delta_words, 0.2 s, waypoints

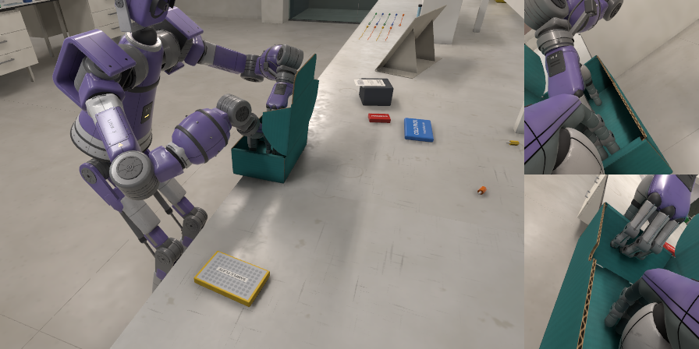R -6 561 937, 10 99 -6, 63 -1 78, 41, tips 15 18 124, 21 74 125, 4 74 125, -13 75 122. L 32 521 1082, 0 100 0, 35 0 94, 26, tips 15 -29 123, 21 -69 125, 4 -70 124, -13 -70 121. Base. Camera 1479, -1 55 83, 100 2 0

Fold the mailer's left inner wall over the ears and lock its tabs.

R right 2 down 12 near 2 tipaway 0 close 3t498504500i500501500 L tipnear 1 close 18t502482495i499507499m500502499r500501500 B500500500
